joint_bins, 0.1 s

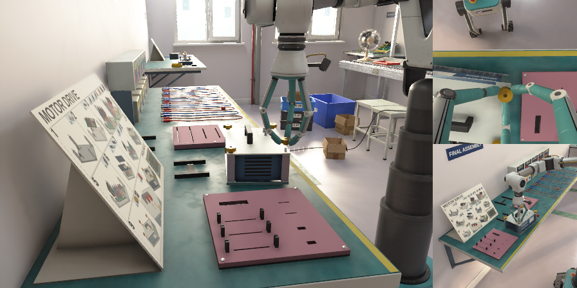R joints 81 13 -88 81 -100 88 -163, 505 83 115, 1 0 -100, 63 78 0, 19, tips 0 -15 198, 14 8 198, -13 10 198. Torso joints 419. Base. Camera 876 765 361, -27 -91 -32, -96 29 -1

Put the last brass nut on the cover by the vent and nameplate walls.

128 128 128 128 128 128 128 6 128 126 129 131 129 130 125 129 130 128 128 128 128
